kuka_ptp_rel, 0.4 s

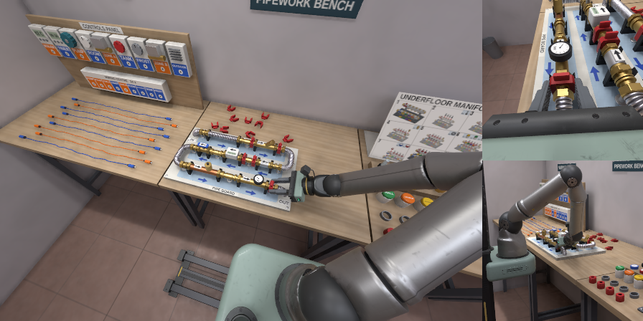R joints 49 50 42 137 57 33 20, 371 140 61, 1 88 -48, 100 -1 0, 39. Torso joints 525. Base. Camera 3 170 707, 57 16 -81, 27 -96 0

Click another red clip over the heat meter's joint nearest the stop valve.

PTP_REL {A1 0.08, A2 0.04, A3 0.09, A4 0.06, A5 0.07, A6 -0.15, A7 -0.29}
GRIP(53.6)
